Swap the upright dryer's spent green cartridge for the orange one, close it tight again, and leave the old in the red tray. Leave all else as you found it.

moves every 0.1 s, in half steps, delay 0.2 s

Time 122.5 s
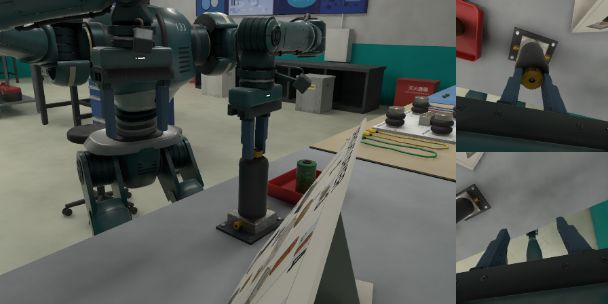C518 R465539396500600500418500443074e392497402 L514557422500600500423500436031e549504488

L502500501499612498500
L502500501500612500500
L502500499500588500500
L502500499500542500500
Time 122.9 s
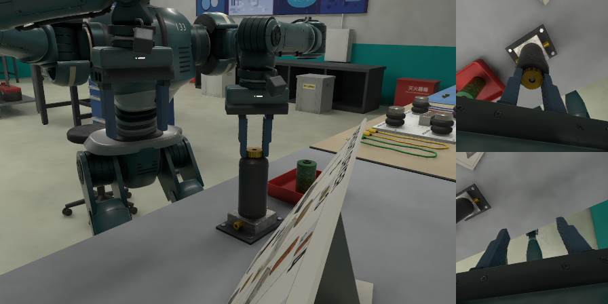C518 R465539396500600500418500443074e392497402 L514557422500600500401500514031e550505488

hold
L502500499500502500500
hold
hold
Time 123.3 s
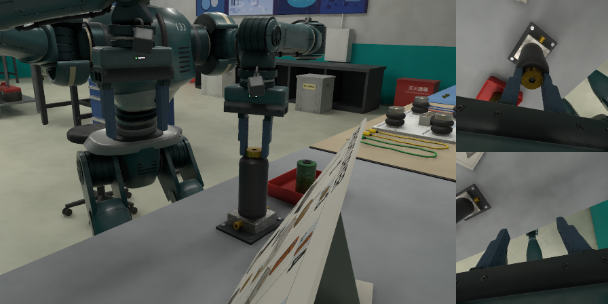C518 R465539396500600500418500443074e392497402 L514557422500600500405500533031e550505488

L502500499500500500515
L502500499500500500507
L500500500
hold
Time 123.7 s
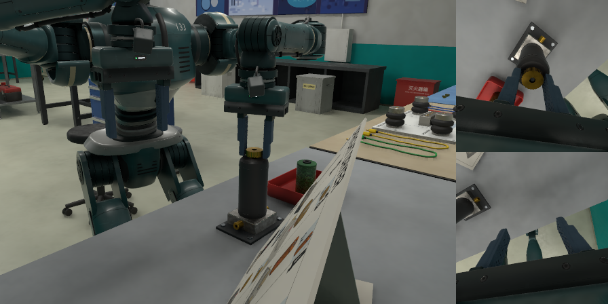C518 R465539396500600500418500443074e392497402 L514557422500600500406500533038e550505488

L498500501500474500500
L500500500500430500500
L500500500500400500500
L500500500500392500500
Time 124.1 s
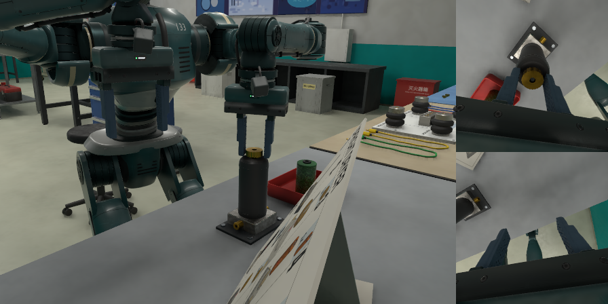C518 R465539396500600500418500443074e392497402 L514557422500600500400500510038e550505488

L500500500500388500500
L500500500501390502500
L498500501501388502500
L500500500502388501500e498490499
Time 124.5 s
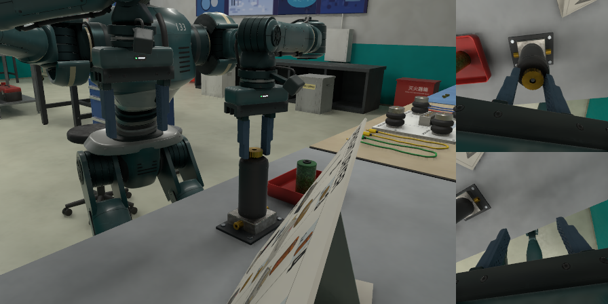C518 R465539396500600500418500443074e392497402 L514557422500600500424500435038e550505488

L500500500502390499500
L500500500500388500500
L500500500500390500500
L500500500500390500500
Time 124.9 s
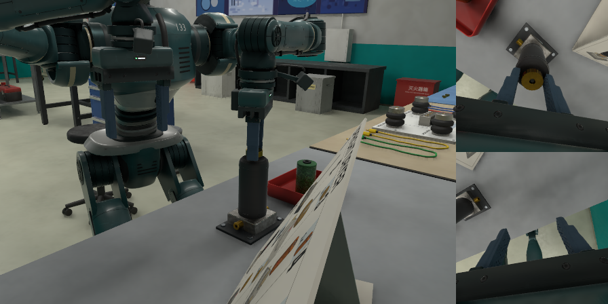C518 R465539396500600500418500443074e392497402 L514557422500600500497500400038e549503488

L500500500500388500500
L500500500500388500500
L500500500500390500500
L498500501500390500500
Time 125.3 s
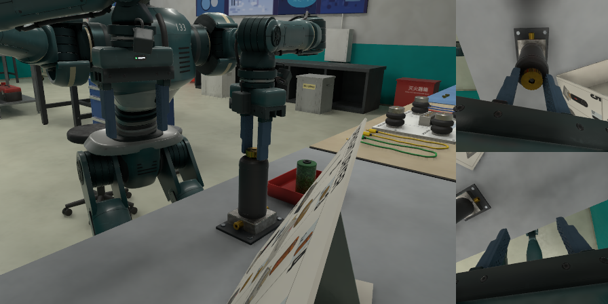C518 R465539396500600500418500443074e392497402 L514557422500600500571500429038e549502488

L498500501501390502500
L500500500501390502500
L502500499500388500500
L500500500500390500500
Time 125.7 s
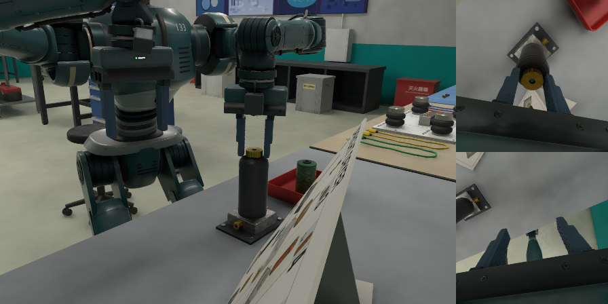C518 R465539396500600500418500443074e392497402 L514557422500600500600500504038e549502489

L500500500500390500500e498484501
L500500500502388499500
L500498500502388499500
L500500500500390500500
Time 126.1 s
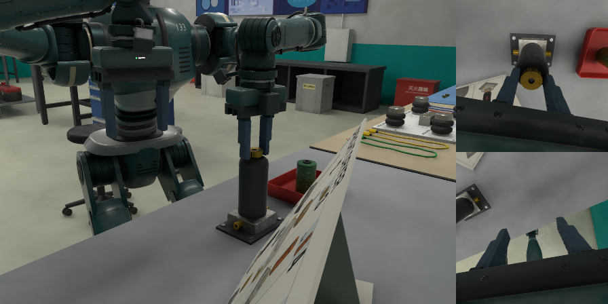C518 R465539396500600500418500443074e392497402 L514557422500600500565500576038e549499489

L500500500500390500500
L500500500501388502500
L500500500501388502500
L500500500500388500500
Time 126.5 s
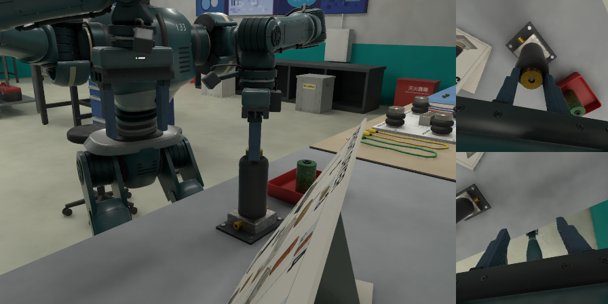C518 R465539396500600500418500443074e392497402 L514557422500600500479500598038e549498489

L498500501500414500500
L498500501500458500500
hold
hold
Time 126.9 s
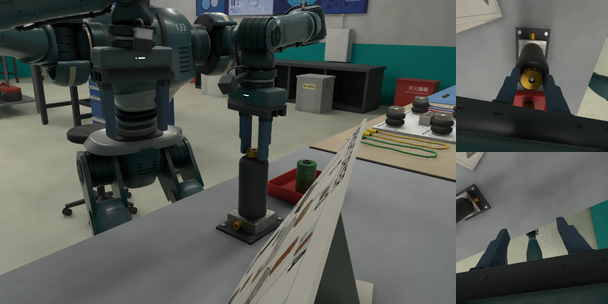C518 R465539396500600500418500443074e392497402 L514557422500600500435500576038e549496489

L500500500500502500484
hold
hold
hold
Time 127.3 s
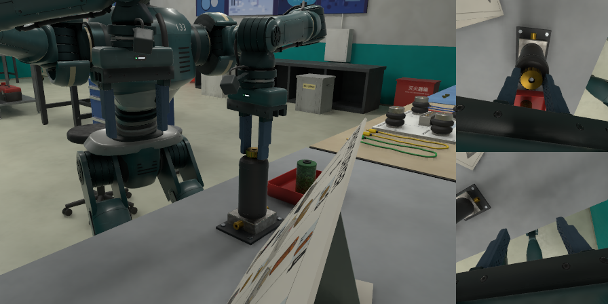C518 R465539396500600500418500443074e392497402 L514557422500600500435501576031e549496489

L501500502502522499500
L501500502500564500500
L500500500500594500500
L500500500500602500500
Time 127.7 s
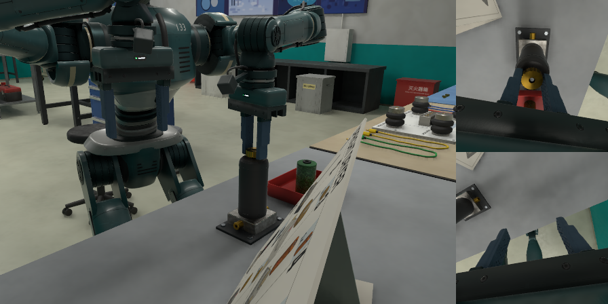C518 R465539396500600500418500443074e392497402 L514557422500600500461500592031e549497489

L501500502500604500500
L501500502500606500500
L501500502500604500500
L501500502500604500500
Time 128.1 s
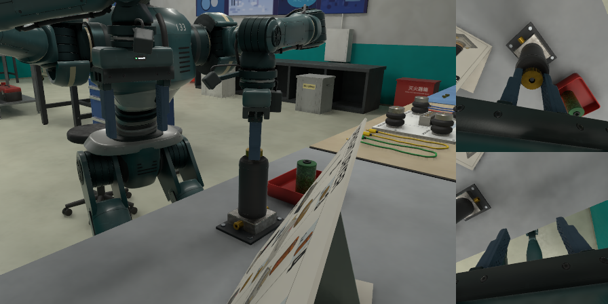C518 R465539396500600500418500443074e392497402 L514557421500600500536500593031e549499489

L501500502500604500500
L501500502498604501500
L501500502498604501500
L501500502498604501500
